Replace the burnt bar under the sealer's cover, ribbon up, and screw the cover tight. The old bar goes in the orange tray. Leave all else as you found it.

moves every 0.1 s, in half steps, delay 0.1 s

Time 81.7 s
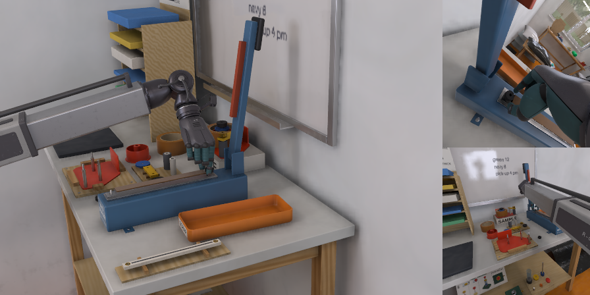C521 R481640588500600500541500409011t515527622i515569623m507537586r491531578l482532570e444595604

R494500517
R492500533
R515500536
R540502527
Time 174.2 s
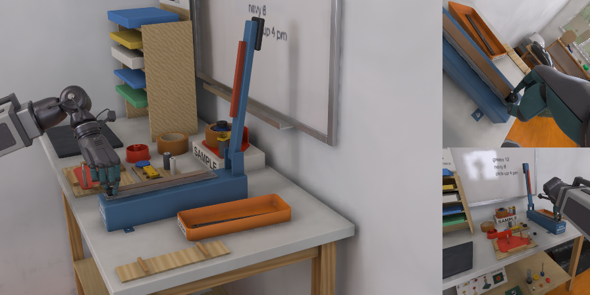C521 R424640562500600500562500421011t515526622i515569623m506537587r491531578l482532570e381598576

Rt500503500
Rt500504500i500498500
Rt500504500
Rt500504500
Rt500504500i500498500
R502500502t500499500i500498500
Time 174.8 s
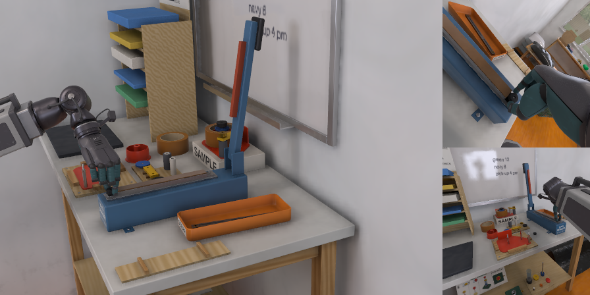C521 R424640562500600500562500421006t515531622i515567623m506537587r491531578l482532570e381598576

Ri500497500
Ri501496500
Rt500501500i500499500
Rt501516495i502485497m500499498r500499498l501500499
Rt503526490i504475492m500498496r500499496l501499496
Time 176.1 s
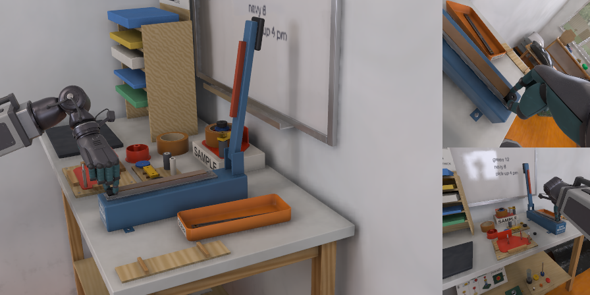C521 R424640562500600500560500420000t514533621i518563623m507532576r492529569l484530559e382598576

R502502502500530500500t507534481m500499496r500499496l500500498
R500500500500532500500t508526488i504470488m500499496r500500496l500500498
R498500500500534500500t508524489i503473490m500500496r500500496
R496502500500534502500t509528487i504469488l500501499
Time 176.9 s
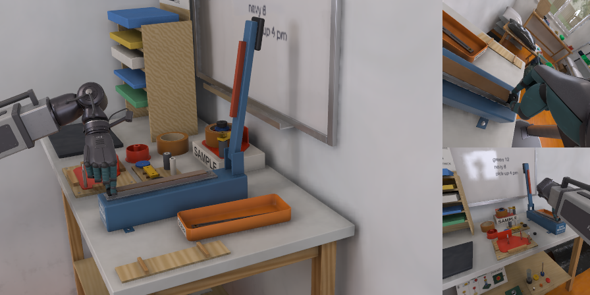C521 R424640562501600500524500403000t510534621i518562622m507532570r492529564l483531556e391597582

R496500502500512502500
R494500503500512502500t513539477l501500501
R494500503500512502500
R494500503500512502500
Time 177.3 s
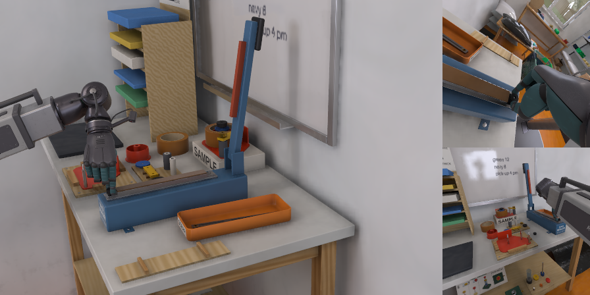C521 R424640562500600500515500401000t509534621i518562622m507532570r492529564l483531556e393597582

R494500503500512500500
R494500503500510500500
R494500503500512502500
R494500503500512502500
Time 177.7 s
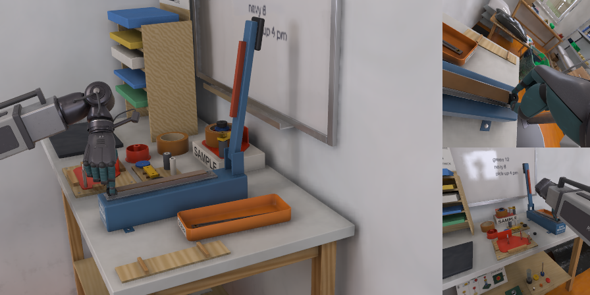C521 R424640562500600500508500400000t509534621i518562622m507532570r492529564l483531556e395597583

R492500503500510502500
hold
hold
R498498502500500500500
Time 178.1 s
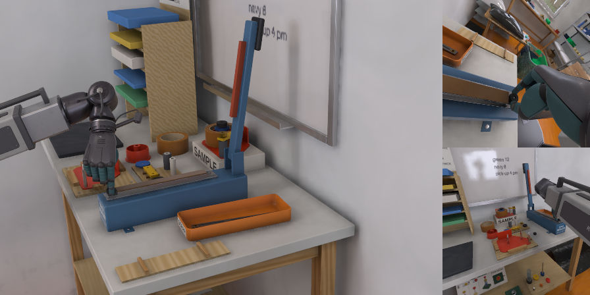C521 R424640562500600500504500400000t509534621i518561622m507532570r492529564l483531556e396597583

hold
R498500502
Rt514539476
hold
R500500502
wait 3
R500500502
Rt516539476i507459478
hold
hold
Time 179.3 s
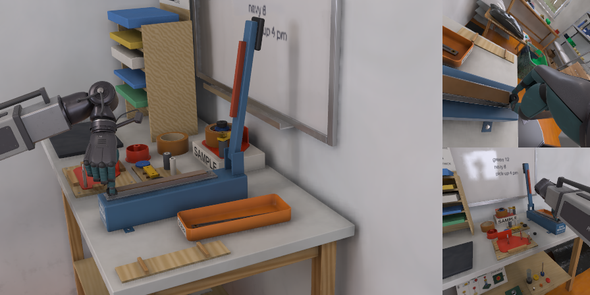C521 R424640562500600500504500400000t510533621i517561622m507532570r492529564l483531556e397597583

R498500502500496500500t512532484i504468486
R494500501500490500500t501512496i501488497
R494498501500488500500t496500500i500501500r500500501
R496500500500488500500t496500499r500501500
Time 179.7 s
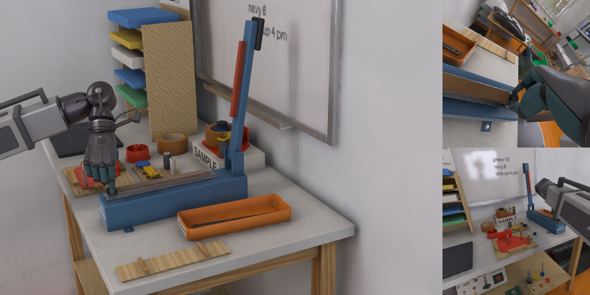C521 R424640562500600500509500400001t512532622i518563622m507532570r492529564l483531556e395597583

R498500502500486500500t496500499r500500499
R498496502500486500500t498500499i499500500r500500499
R499476506t499498499i499502500
R498458516500494500500t502494500i499506500m500501505r500500503l500499503
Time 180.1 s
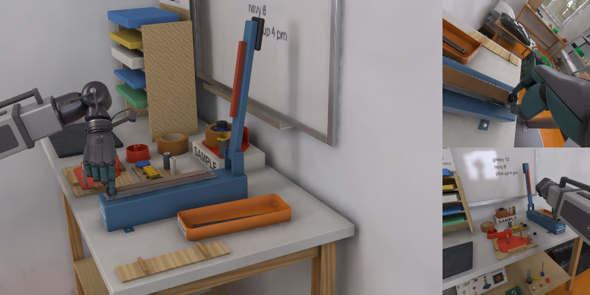C521 R424638562501600500517500402003t509531621i517565623m507532570r493529565l483531556e393595582

R496466549500490500500t504492500i499509500m500501509r499500503l499500505
R492484582500484500500t505493501i499507500m500501506r499501509l499501510
R490496602500482502500t504497501i499502500m500502509l500501509
R489500606500480502500m500502506r499501506l500500503
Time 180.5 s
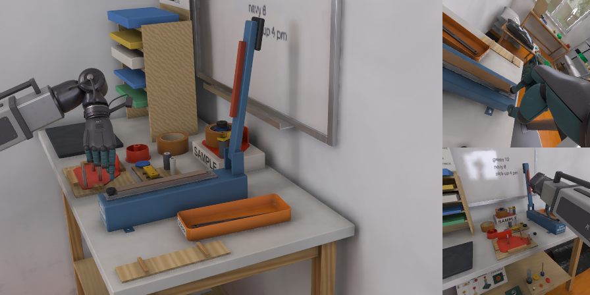C521 R422633580500600500529500404016t514523622i515572623m507534580r492530574l482531566e390591594

R489506606500480500500m499503505r500501503l500500504
R490514600500480500500t501500500m499501503r500501503
R493540577502486502500m500501503
R496566551502492502500l500501502
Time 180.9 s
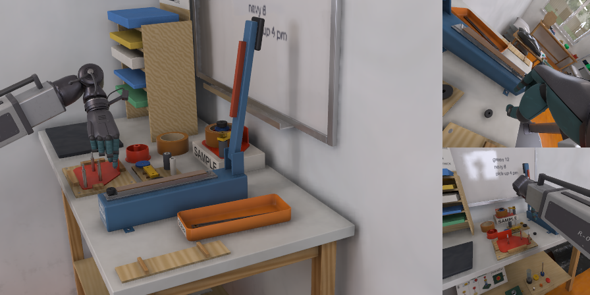C521 R420637597500600499540499408016t515523622i515572623m506536584r492531577l482531568e385595609

R497574527502496500500m500501502l500501502
R499568510m500500502
R500554502
R502540500l500501501
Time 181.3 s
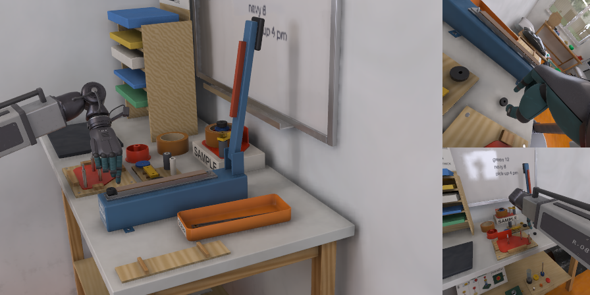C521 R419651601500600500541500409016t515523622i515572623m506536587r492531578l482532570e384606612

R502522500
hold
hold
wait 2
R500516500
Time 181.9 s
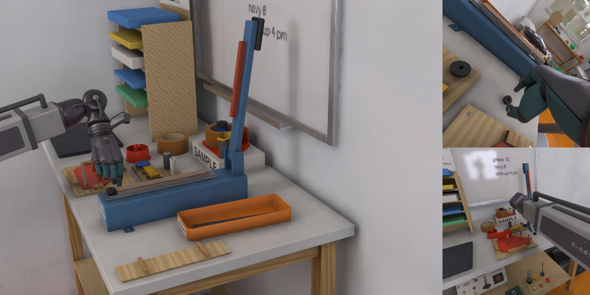C521 R419654601500600500541500409016t515523622i515572623m507536587r492531578l482532570e384608611

R502530502
R502532502
R502524502
R500514500
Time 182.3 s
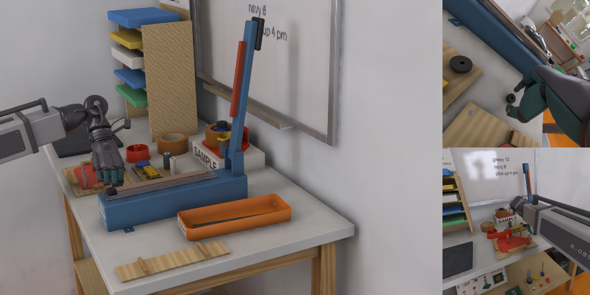C521 R419660601500600500541500409016t515523622i515572623m507536587r492531578l482532570e384613611

hold
hold
hold
Rt500504500i500493499
Rt500505500i500492499
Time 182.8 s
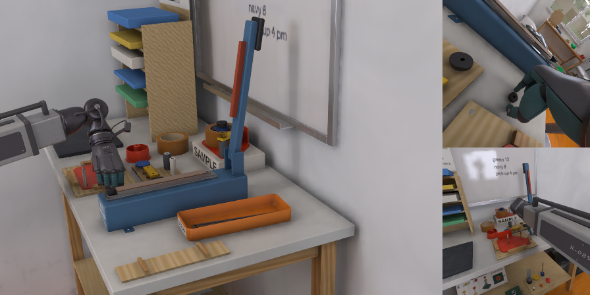C521 R419661601500600500541500409013t515525622i515568623m507536587r492531578l482532570e384614611

Rt500505500
Rt500504500i500499500
Rt500504500
Rt500504500i500499500
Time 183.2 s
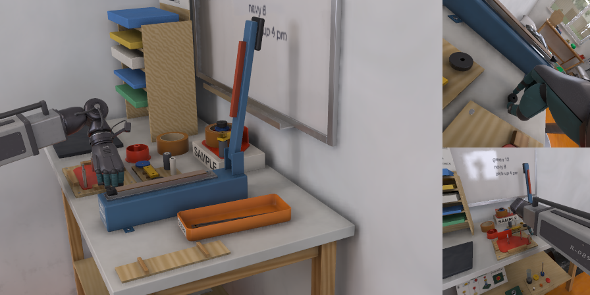C521 R419660601500600500541500409007t515529622i515565623m507536587r492531578l482532570e384614611

Rt500505500
Rt500502500
Rt500504499m500500499
Rt501508497i501493499m500499497r500499497l501499498
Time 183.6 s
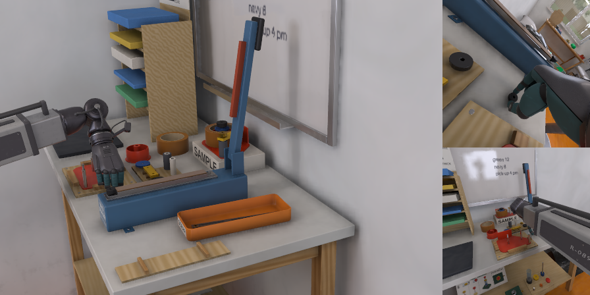C521 R419660601500600500541500409004t515532622i515565623m507536586r492531578l482532570e384614611

Rt501511496i501489498m500498496r500499496l502499496
Rm500498496r500499496
Rt501512496i502487497m500498496r500499496l502500496
Rt501513496i502488497m500498496r500499496l502499496
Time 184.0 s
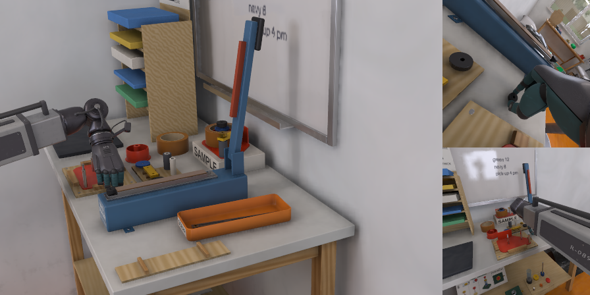C521 R419660601500600500541500409002t515532622i516564622m507534582r492530574l483531566e384614611

Rm500499496r500499496l501499496
Rm500499496r500499496l501499496
Rt502513496m500499496r500499496l500500497
R502486502m500499496r500499496l500500497
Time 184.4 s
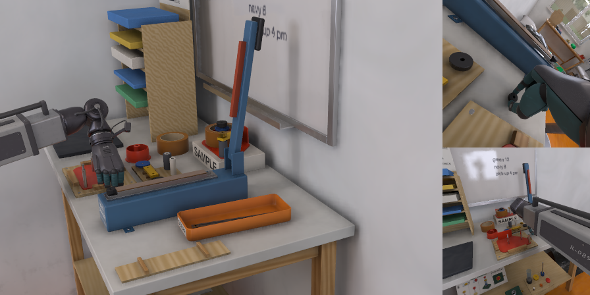C521 R419660601500600500541500409001t515532622i516564622m507532577r492529570l484530561e384614611

R502462502m500499496r500499496
R502434500
R502410500m500500497r500500497l500501498
R518404498
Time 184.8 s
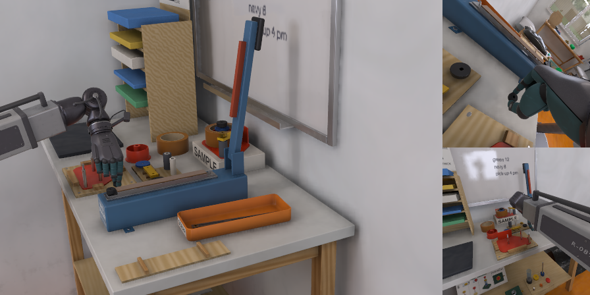C521 R419647601500600500541500409000t515533622i516564622m507532573r492528566l483530558e384603611

R547418492
R577444486m500500497r500501498l501500500
R599474484
R609494483
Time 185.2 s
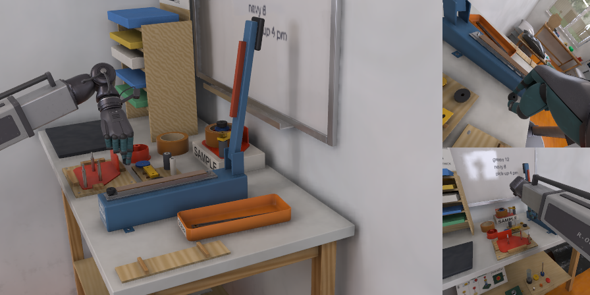C521 R434635598500600500541500409000t515533622i516564622m507532570r492528565l483531556e399592610

R610502480
R610502480
R610502480
R608502481
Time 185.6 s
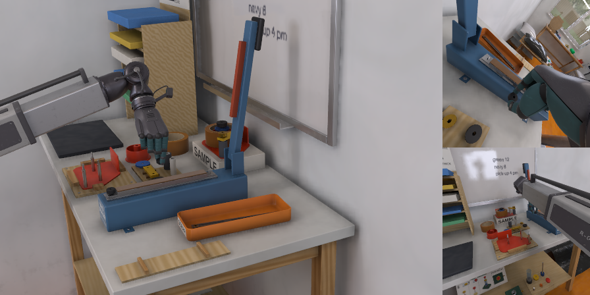C521 R460635594499600500541500409000t515533622i516564622m507532570r492529565l483531556e421591608

R606502481
R597502484
R583502488
R565504488
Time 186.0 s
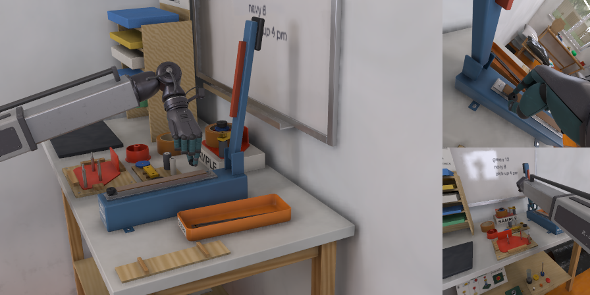C521 R477635591499600500541500409000t515533622i516564622m507532570r492529565l483531556e440591606

R545508492
R526510497
R510506499
hold
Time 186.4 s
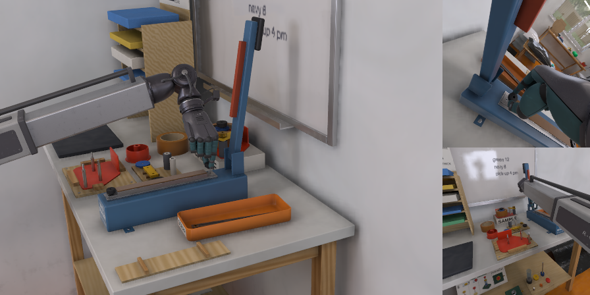C521 R484636589500600500541500409000t515533622i516564622m507532570r492529565l483531556e447592605

hold
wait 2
R500498500
hold
hold
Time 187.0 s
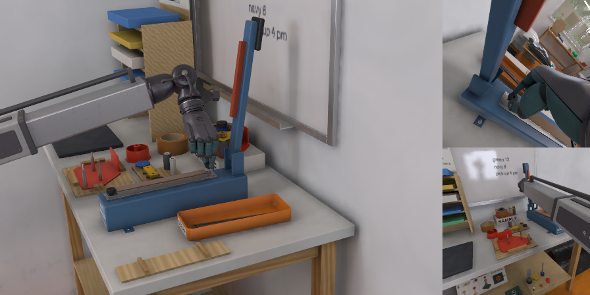C521 R484636589500600500541500409000t515533622i516564622m507532570r492529565l483531556e446592605

hold
R500502502
R498506502
R498508502
R500506502
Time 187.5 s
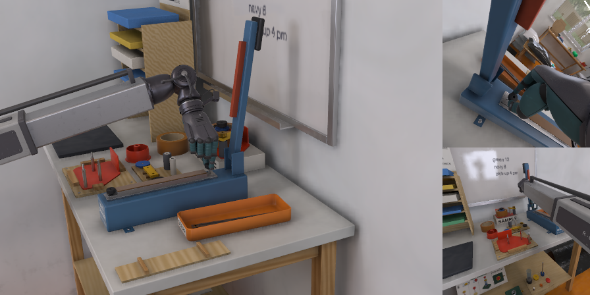C521 R483637589500600500541500409000t515533622i516564622m507532570r492529565l483531556e446593605

R500504502
R502504500t503513496i501489498r499500498
R502506500
R500508500
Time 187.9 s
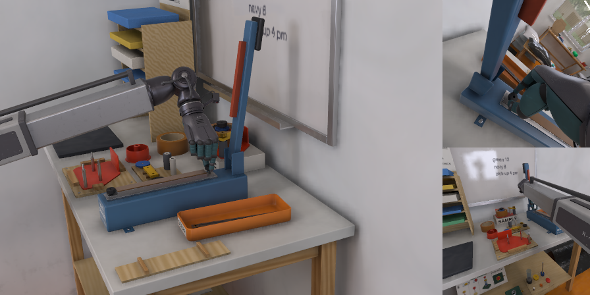C521 R484638589500600500541500409000t516533622i515564622m507532570r492528564l483531556e446594605

R500508500
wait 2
Rt501510497i501492499r500500499
Rt500503499i500497500
Rt500499500i500501500r499500500l499500500
R500502502r499500500l499500500
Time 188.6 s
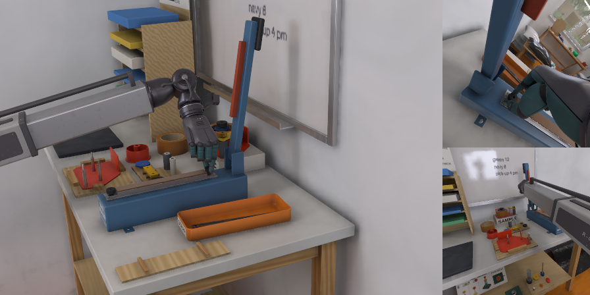C521 R484639589500600500541500409003t516531622i515565623m507532570r492528564l482531556e446594605

Ri500501500r500500499l501500500
Rt500499500i500501500r501500500l501500500
Rt500497500i499503501
Rt500494500i500505501m500500504r500500503l500500502
Rt500496499i500504500m500501506r500499505l500500508
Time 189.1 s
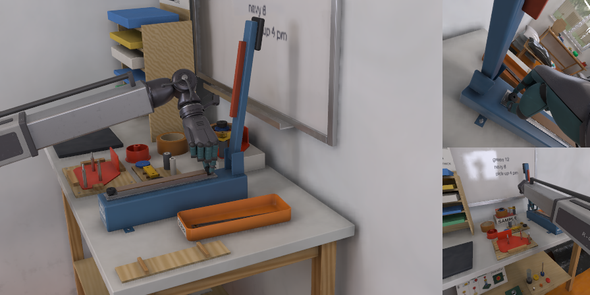C521 R484639589500600500541500409006t516529622i515567623m507532570r492528565l483531556e446595605

Rt499498500i500501500m500503512r499502508l500499508
R498498500t499500500m500503508r499501506l500501509
R492498497m500501504r499501504l500501504
R487498492m499501503r500501503l500501503
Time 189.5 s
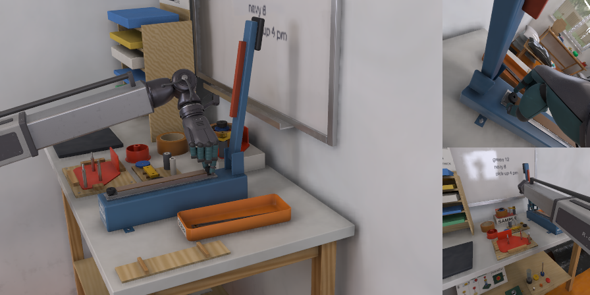C521 R483639589500600500541500409011t515526622i515569623m507535581r491529574l482531566e445594605

R496498480r500501503l500501502
R511498476m500501503l500501502
R533500492m500501503r500501502l500501502
R544502515m500501503l500501503
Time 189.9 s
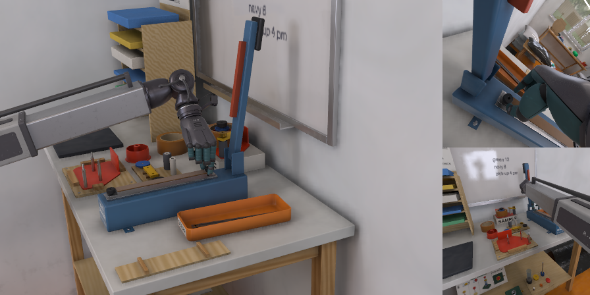C521 R483639586500600500541500409016t513521623i515569623m506535583r492530577l482532567e447594602

R523502541498500500500t505507499m500501503r500501501
R491502556t506510498
R460500535t502504499
R453500496t500501500l500500501
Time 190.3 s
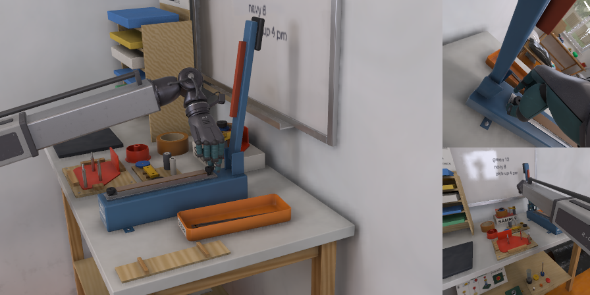C521 R484639594500600499541499409013t516527622i516573623m506536587r492531578l482532570e447594609

R475500461t499499500
R509500446i499490499
R540500469
R549500506i500499500
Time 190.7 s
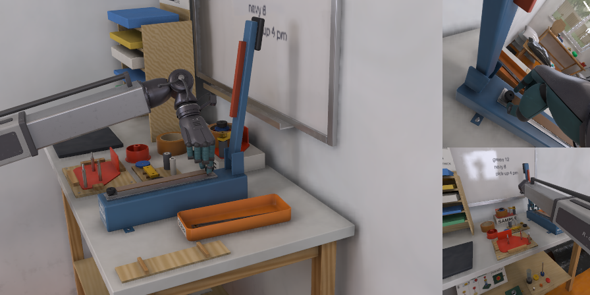C521 R483639586500600500541500409015t514522622i515568623m506536587r492532578l482532570e447594602

R525502541
R489502556500500500500t505509499
R458500533t501503500
R451498496
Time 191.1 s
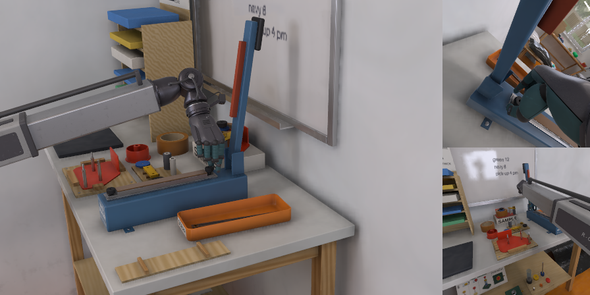C521 R485639594500600500541500409013t515527622i516573623m506536587r492532578l482532570e447594609

R475500459t500499500
R509500446i499490499
R540500469i500494499
R549500506i500499500
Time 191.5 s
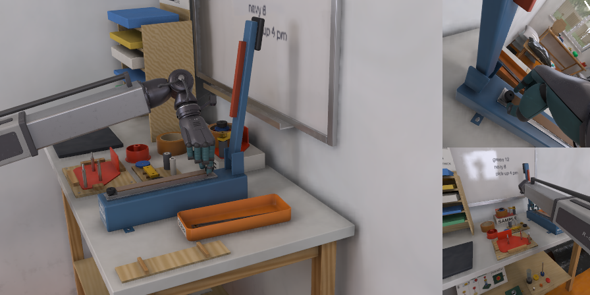C521 R483639586500600500541500409015t514522622i515568623m506536587r492532578l482532570e447594602

R525502541t503507499i500502500
R489502556t504510499
R460500533t501503500i500501500
R451498496
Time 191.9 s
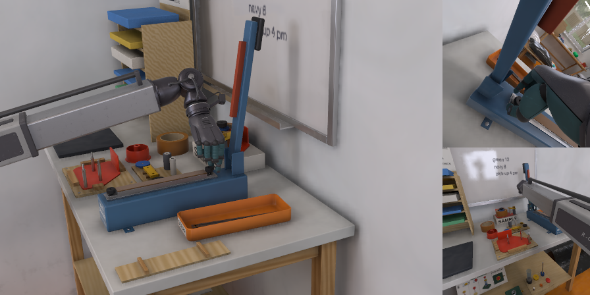C521 R485639594500600500541500409012t515527622i516573623m506536587r492532578l482532570e447594609

R475500459t500499500
R509498446i499490499
R540500469i500494500
R547500506i500499500
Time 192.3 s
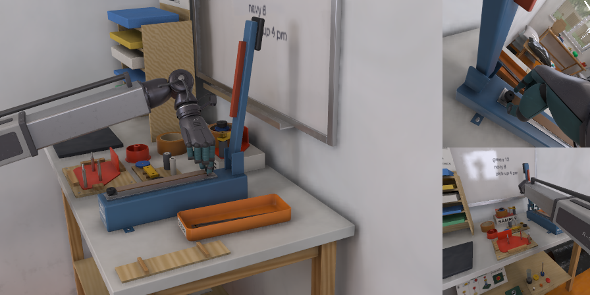C521 R484639586500600500542500409017t512520622i515568623m506536587r492532578l482532570e447594602

R525502541
R491502556t504509499
R460500533t501503500
R451498496
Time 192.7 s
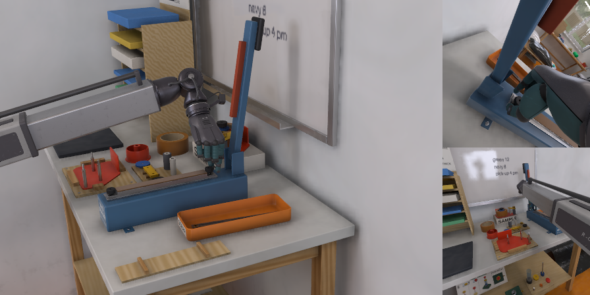C521 R486639594500600500541500409011t515526622i515569623m506536587r492532578l482532570e447594609

R475500459t500499500
R507500447i499491499
R538500469i500495499
R547500506i500499500
